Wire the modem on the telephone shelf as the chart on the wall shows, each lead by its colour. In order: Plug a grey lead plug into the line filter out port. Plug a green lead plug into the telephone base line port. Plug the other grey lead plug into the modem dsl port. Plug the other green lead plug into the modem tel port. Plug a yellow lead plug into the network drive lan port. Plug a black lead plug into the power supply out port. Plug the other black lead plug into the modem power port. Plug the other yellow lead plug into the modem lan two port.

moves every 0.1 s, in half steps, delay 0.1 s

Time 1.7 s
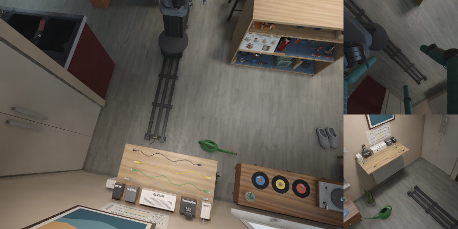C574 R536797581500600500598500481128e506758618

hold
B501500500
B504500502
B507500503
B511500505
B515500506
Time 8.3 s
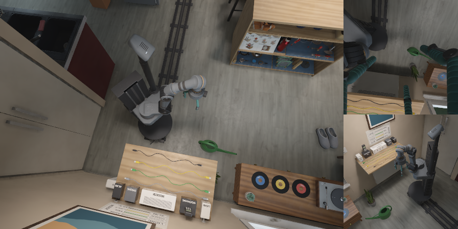C574 R524797359500600500575500566128e476758358

hold
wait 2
R500498500
R500490500e500490500
R500480500e500478500
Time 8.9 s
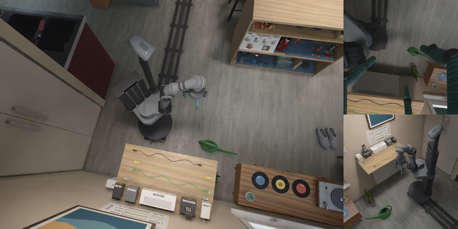C574 R524796359500600500575500566128e476758358

R500468500e500468500
R500460500e500462500
R501452499e497458500
R500444500e494454503
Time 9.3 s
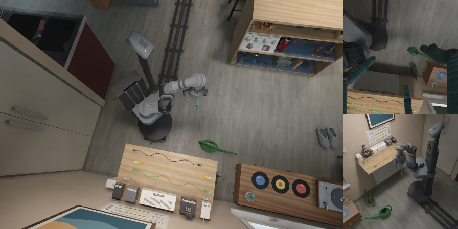C574 R524790359500600500575500566128e476751358

R500446500e494454503
R500448500e497456503
R500452500e500456500
R500450500e499456501
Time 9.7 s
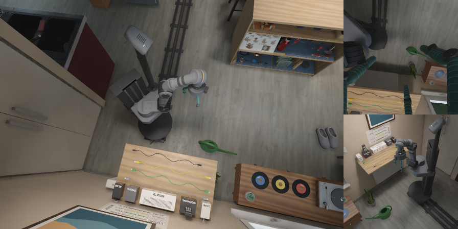C574 R524779359502600500575499566128e476741358

R500450500e499456501
R500450500e500456500
R501452501e501456499
R501450499e499456501
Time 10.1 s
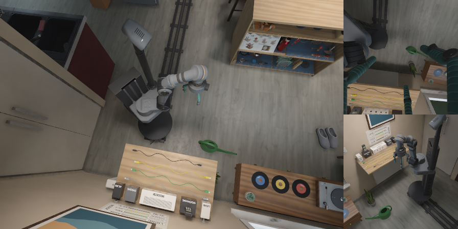C574 R524769359502600500575499566128e476731358

R501450499e499456501
R500450500e499456499
R500450500e499456499
R500450500e499456501
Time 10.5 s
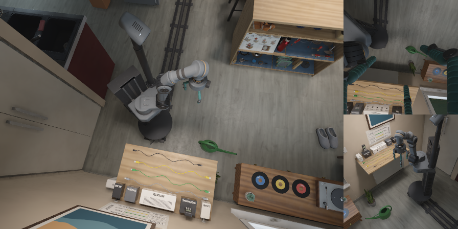C574 R524759359501600500575499566128e476721358

R501452501e500456500
R501452501e500456500
R501450499e500456500
R500450500e499456499
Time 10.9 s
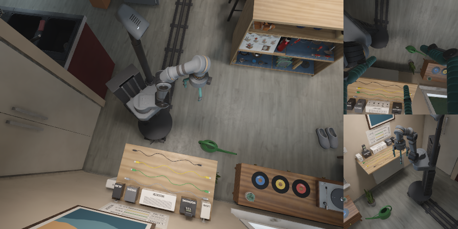C574 R524749359501600500575499566128e476711358

R500456500e501456496
R500466500e504458498
R500478500e503472500
R500488500e500488500
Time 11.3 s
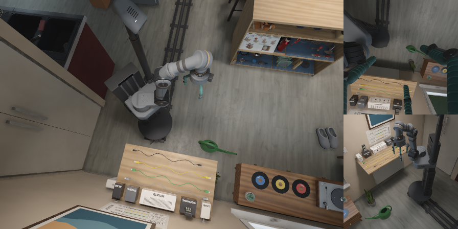C574 R524740359500600500575500566128e476702358

R500496500
hold
hold
hold
hold
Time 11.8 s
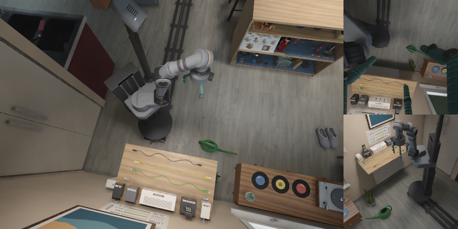C574 R524739359500600500575500566128e476700358

R500502497
R502504489497502500500
R505508477493504502500
R507512463490506505500
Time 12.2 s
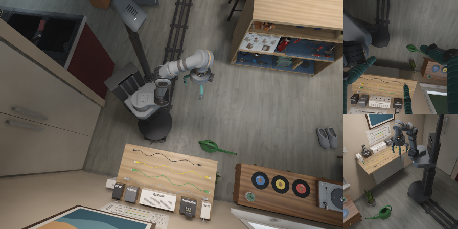C574 R524740357500600499576501565128e476700358

R508514450487510505500
R509516437486512503500
R509520429483512503500
R510522419480512503500e511502497
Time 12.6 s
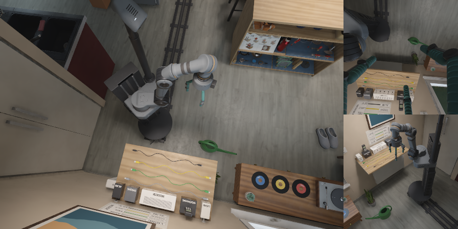C574 R526743346496599490580509559128e478700356

R514524409477514503500e514502497
R514524401476516502500e515502492
R514526392475516501500e515504487
R514528386475516501500e515504484
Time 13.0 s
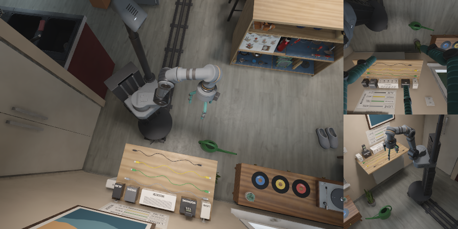C574 R529749326491596475586520547128e482701354

R513532381474516498500e515504481
R515534376474514495500e512504481
R513536375474514492500e512506478
R512540377477514489500e509506476
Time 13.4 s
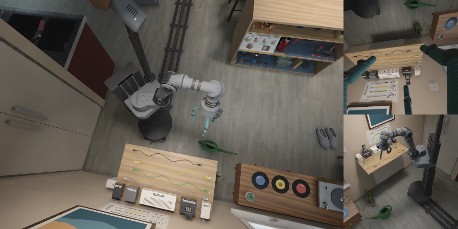C574 R532756300488591460591526533128e486702350

R511546378478514485500e508506474
R509550379481512482500e505508472
R508552384482512478500e505508469
R505556389485514475500
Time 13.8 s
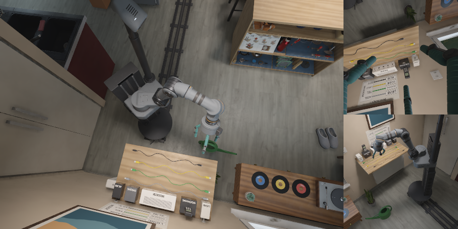C574 R535767274492585449596520519128e489704343

R503560398486514474500
R497564404489512471500
R495564412492514468500
R491562422495514465500
